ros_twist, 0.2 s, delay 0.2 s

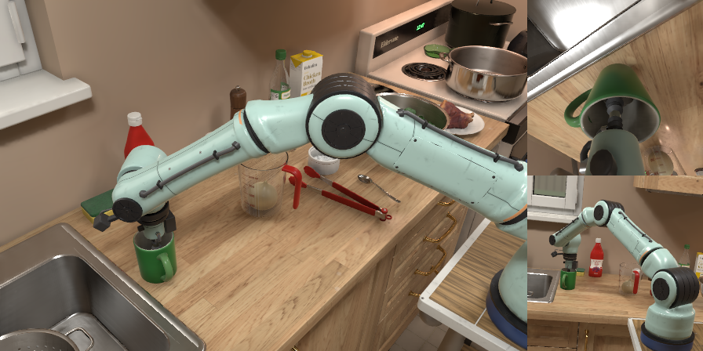R 615 -680 55, 0 0 -100, -26 -97 0, 0. Camera 1001 -50 746, -61 -55 -57, -67 74 1

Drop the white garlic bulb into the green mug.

twist: {linear: {x: 0.000, y: -0.002, z: -0.002}, angular: {x: 0.00, y: 0.00, z: 0.00}}
gripper: {position: 0.040}
